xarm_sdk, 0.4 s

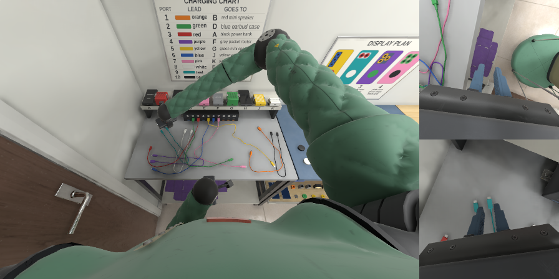R 767 155 858, 42 22 -88, 48 -88 0, 21. L 336 -60 845, 28 -18 -94, -95 10 -30, 21. Base. Head -9 54. Camera 133 -11 1550, 57 -10 -82, -16 -99 0
right.set_servo_cartesian([767.3, 155.3, 858.0, 179.9, -28.1, 28.5])
right.set_gripper_position(162)
left.set_servo_cartesian([335.9, -60.0, 845.0, -162.5, -8.4, -98.6])
left.set_gripper_position(162)
base.move(0.0, 0.0, 0.0)
head.move(-9.4, 54.3)

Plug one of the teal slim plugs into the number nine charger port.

right.set_servo_cartesian([771.0, 156.5, 849.3, 180.0, -28.2, 27.5])
left.set_servo_cartesian([335.7, -60.3, 845.0, -162.5, -8.3, -98.6])
